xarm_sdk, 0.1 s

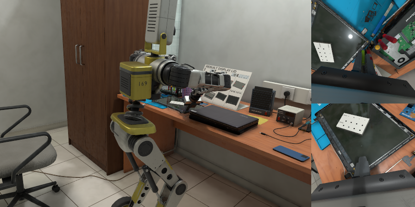R 427 200 772, 13 63 -77, 98 -21 -1, 0. L 509 505 865, 15 -4 -99, 77 63 9, 10. Base. Camera -632 -1185 1320, 48 83 -29, 87 -49 4
right.set_servo_cartesian([426.6, 199.7, 772.0, -179.1, -39.8, 77.3])
right.set_gripper_position(0)
left.set_servo_cartesian([509.4, 505.5, 865.4, 174.7, 7.0, 129.0])
left.set_gripper_position(79)
base.move(0.0, 0.0, 0.0)

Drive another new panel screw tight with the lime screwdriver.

right.set_servo_cartesian([426.8, 199.3, 769.6, -179.0, -39.4, 77.2])
left.set_servo_cartesian([509.3, 507.2, 862.3, 171.8, 2.9, 99.0])
left.set_gripper_position(2)
